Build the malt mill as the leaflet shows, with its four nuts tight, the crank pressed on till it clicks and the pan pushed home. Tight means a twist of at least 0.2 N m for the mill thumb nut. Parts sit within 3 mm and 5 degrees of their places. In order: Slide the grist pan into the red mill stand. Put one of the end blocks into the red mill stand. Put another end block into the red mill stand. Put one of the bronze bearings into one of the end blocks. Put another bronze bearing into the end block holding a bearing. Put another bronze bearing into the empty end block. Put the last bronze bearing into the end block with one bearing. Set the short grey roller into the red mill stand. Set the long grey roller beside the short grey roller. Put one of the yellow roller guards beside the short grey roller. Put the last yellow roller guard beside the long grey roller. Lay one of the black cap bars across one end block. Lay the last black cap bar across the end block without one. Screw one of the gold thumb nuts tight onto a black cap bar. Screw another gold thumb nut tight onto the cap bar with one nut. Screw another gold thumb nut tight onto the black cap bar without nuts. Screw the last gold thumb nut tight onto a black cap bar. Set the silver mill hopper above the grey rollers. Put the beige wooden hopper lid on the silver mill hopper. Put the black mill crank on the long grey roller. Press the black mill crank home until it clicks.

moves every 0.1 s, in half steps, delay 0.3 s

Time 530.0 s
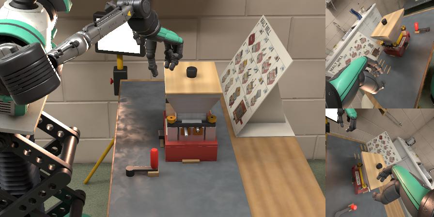C529 R498639554503600500566498575040t515519624i524574626m507574625r490540566l479539560e436601464 L483657647500600500416500554020t515471624i523435625m506436625r490459566l479461559e395615710

hold
R500504494
R503510482498498500500
R505520462494498500500
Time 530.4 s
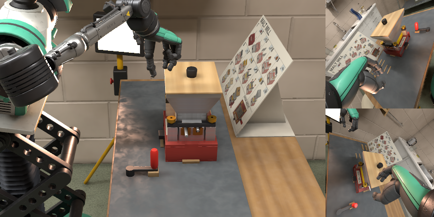C529 R497639553502600499565499576040t515519624i524574626m507574625r490540566l479539560e436602464 L483657647500600500416500554020t515471624i523435625m506436625r490459566l479461559e395615710

R504532442490498499500e471518482
R499544428486496499500e458522475
R493554419486492499500e455532477
R485564419486486503500e456548475
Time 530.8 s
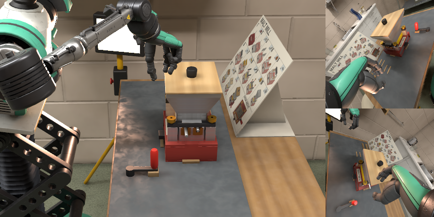C529 R498641549502600497565500576040t515519624i524574626m507574625r490540566l479539560e434604463 L483657647500600500416500554020t515471624i523435625m506436625r490459566l479461559e395615710

R479572424490482505500e453554479
R470580436492476505500e453566481
R461584455496472506500
R453584477500466506500e462580493
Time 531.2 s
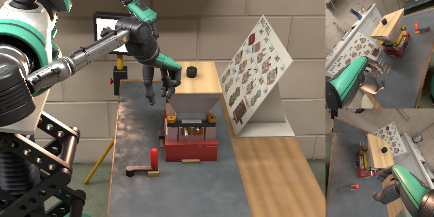C529 R496652534503599489560507579040t515519624i524574626m507574625r490540566l479539560e425611458 L483657647500600500416500554020t515471624i523435625m506436625r490459566l479461559e395615710

R452580499504462504500e472580500
R453572519506458502500e482582505
R456560535510458501500e493572512
R457554543510458501500e499568514
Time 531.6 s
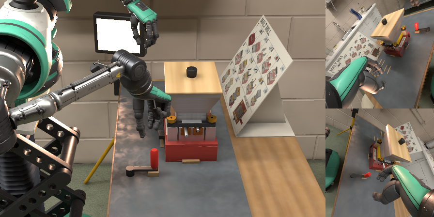C529 R488669524501599487543511589040t515519624i524574626m507574625r490540566l479539560e416626455 L483657647500600500416500554020t515471624i523435625m506436625r490459566l479461559e395615710

R465540544510462499500e503560514
R471528540510470497500e505548516
R478520533508478499500e503534510
R487510521506486498500e503520508
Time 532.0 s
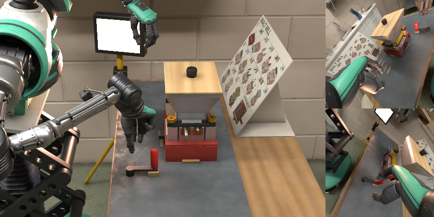C529 R479682531504600494515506599040t515519624i524574626m507574625r490540566l479539560e413642457 L483657647500600500416500554020t515471624i523435625m506436625r490459566l479461559e395615710

hold
hold
hold
hold
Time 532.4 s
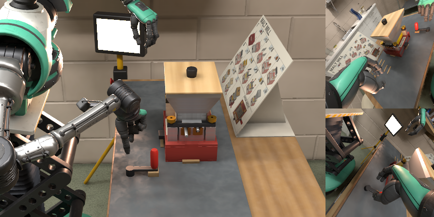C529 R475687538507600500497500600040t515519624i524574626m507574625r490540566l479539560e414649459 L483657647500600500416500554020t515471624i523435625m506436625r490459566l479461559e395615710

R500506500500500500500
R500516500
R500532500
R500542498500498498500
R500548498
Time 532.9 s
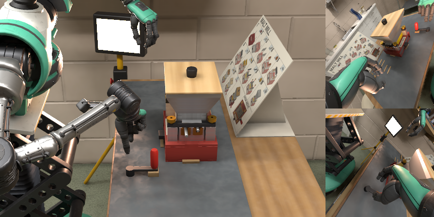C529 R475687538507600500497500600040t515519624i524574626m507574625r490540566l479539560e414650459 L483657647500600500416500554020t515471624i523435625m506436625r490459566l479461559e395615710

R502546498
R500538498498500498500
R500524498
hold
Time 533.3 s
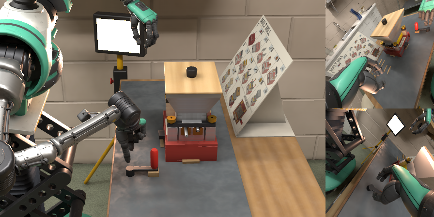C529 R475695538507600501496500600040t515519624i524574626m507574625r490540566l479539560e412652460 L483657647500600500416500554020t515471624i523435625m506436625r490459566l479461559e395615710

R500502500
hold
hold
hold
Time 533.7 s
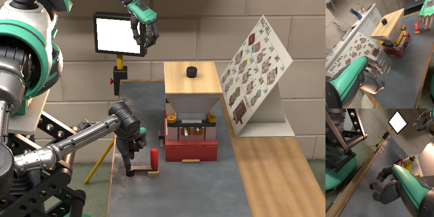C529 R475700538508600500496500600040t515519624i524574626m507574625r490540566l479539560e412653460 L483657647500600500416500554020t515471624i523435625m506436625r490459566l479461559e395615710

R502504502
R502510506
R501522508
R501530508
R502532504502502500500
R502528500
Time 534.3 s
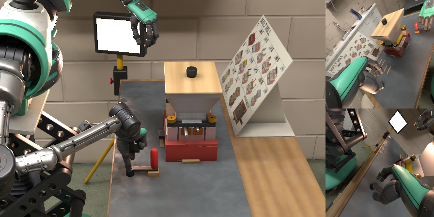C529 R476702538508600500496500600040t515519624i524574626m507574625r490540566l479539560e412654461 L483657647500600500416500554020t515471624i523435625m506436625r490459566l479461559e395615710

R500520500
R498510500
R500504500
hold
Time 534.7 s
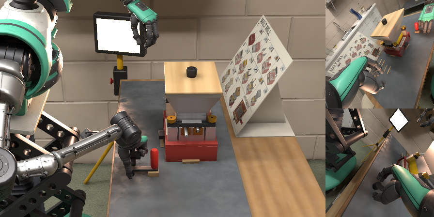C529 R476708539508600501497500600040t515519624i524574626m507574625r490540566l479539560e411657462 L483657647500600500416500554020t515471624i523435625m506436625r490459566l479461559e395615710

hold
Rt500502500i500497500m500497500
Rt500504500i500494500m500495500
Rt500504500m500495500
Rt500504500i500494500m500495500
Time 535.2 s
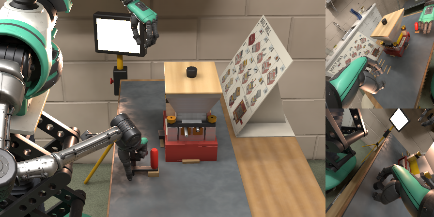C529 R476709539508600501497500600040t515519624i524574626m507574625r490540566l479539560e411658463 L483657647500600500416500554020t515471624i523435625m506436625r490459566l479461559e395615710

Rt500504500i500494500m500495500
Rt500504500i500494500m500494500
Rt500504500i500494500m500494500
Rt500505500i500494500m500494500
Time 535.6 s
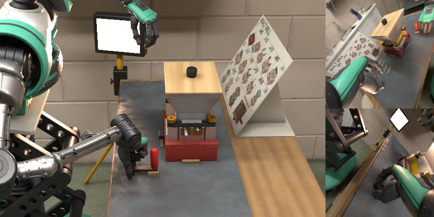C529 R476709539508600501497500600030t515523624i524568626m507568625r490540566l479539560e411658463 L483657647500600500416500554020t515471624i523435625m506436625r490459566l479461559e395615710

Rt500505500i500499500m500494500
Rt500505499i499496499m500497499
Rt502517495i498491497m499493496r500500498l500501498
Rt503527489i497485494m499487493r500500497l501500497
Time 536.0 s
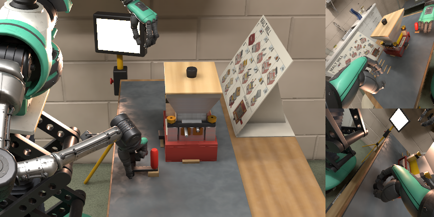C529 R476709539508600501497500600019t515527625i524561626m507562626r490540566l479539560e411658463 L483657647500600500416500554020t515471624i523435625m506436625r490459566l479461559e395615710

Rt503530487i497484493m499486492r500500497l501500497
Rt503530488i497483494m499484493r500500497l501500497
Rr500500497
Rr500500497l500500498
Rr500500497l500500498
